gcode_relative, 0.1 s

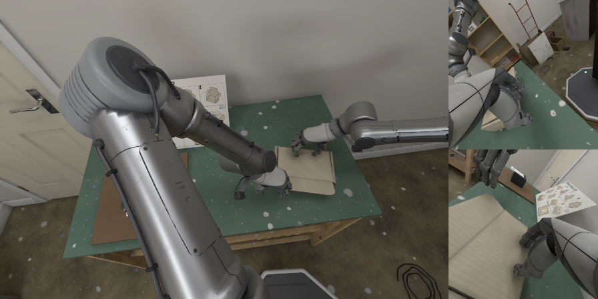R 608 -35 96, 1 1 -100, 19 98 1, 46, tips 13 20 134, 25 82 136, 7 82 135, -11 82 131. L 444 129 134, 0 0 -100, 6 100 0, 40, tips 14 -23 134, 25 -78 135, 6 -79 135, -11 -79 131. Base. Camera 184 251 823, 54 3 -84, -4 -100 -6

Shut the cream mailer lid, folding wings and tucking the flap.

T1 G91 G1 X0.4 Y-0.2 Z-0.7 A0.0 B0.0 C0.0 S45.1
T1 M100 (index) 0.4 -0.9 0.0
T2 G91 G1 X-2.6 Y-17.1 Z-4.6 A0.0 B0.0 C-2.4 S39.7
